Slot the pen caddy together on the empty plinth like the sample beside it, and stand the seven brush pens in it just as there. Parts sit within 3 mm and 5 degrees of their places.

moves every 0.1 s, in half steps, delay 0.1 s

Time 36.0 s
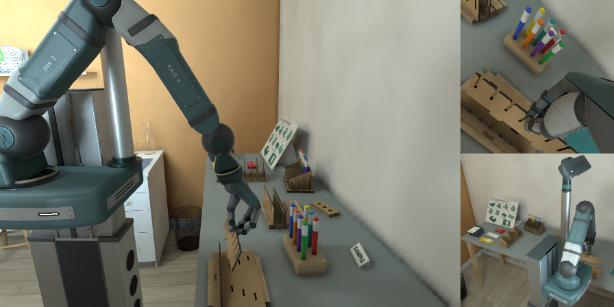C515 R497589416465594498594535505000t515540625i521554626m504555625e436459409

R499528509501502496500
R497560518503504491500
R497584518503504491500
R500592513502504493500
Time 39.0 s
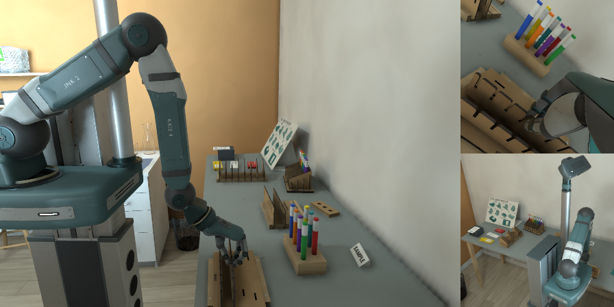C515 R493615419504600504600496504000t515540625i521554626m504555625e451477412

hold
hold
R498502501500500500500
hold
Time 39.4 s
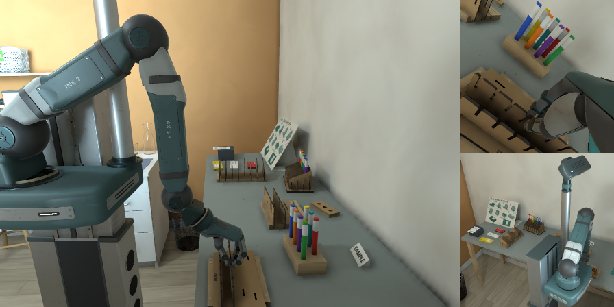C515 R493616419506600504600494504000t515540625i521554626m504555625e452477412

hold
R500500500t501507498i499494498
R500498500t500503499i500498499m500499499
Rt500499500i500501500m500501500
R500498500t500497500i500503500m500503500
Rt500495500i500505500m500505500
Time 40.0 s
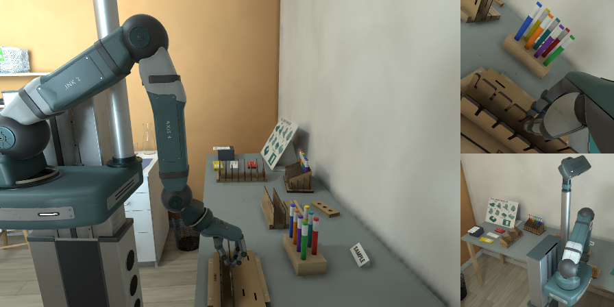C515 R493615419506600504600494504003t514538625i521556626m504557625e451477412

Rt500492499i500507499m500507500
Rt501497500i500503500m500501501
R500480500t501497500i500503500m500501500
R503448501
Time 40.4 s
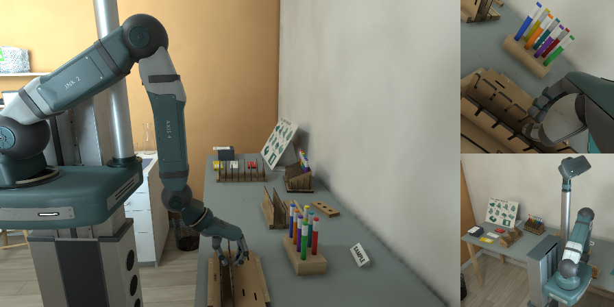C515 R493614419506600504600494504013t515533625i521561626m504561626e450475412

R511418503
R522400504498498501500
R547398509
R571408514499496503500
